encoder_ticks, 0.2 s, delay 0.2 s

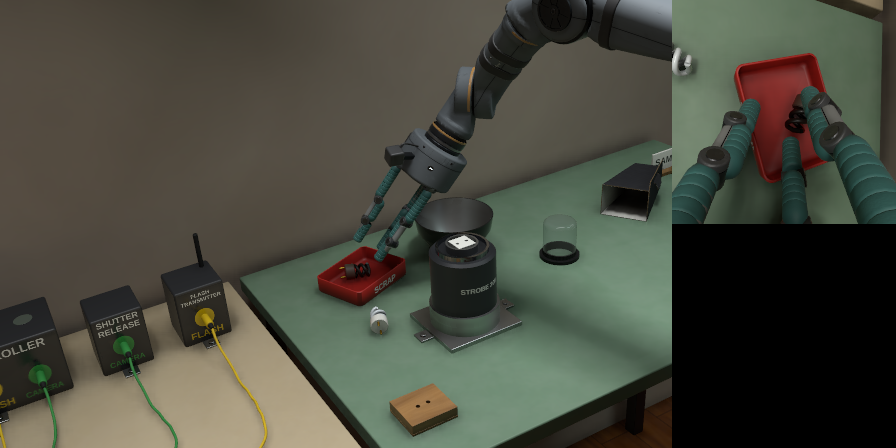R joints -33 20 73 67 52 40 -13, 703 358 885, 21 57 -80, 52 63 58, 42. Torso joints 847. Camera -377 886 1538, 82 -35 -45, -44 -89 -10
1672,2275,2878,2807,2636,2507,1904,42,847

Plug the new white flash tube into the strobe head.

1654,2207,2810,2850,2394,2458,2563,42,847
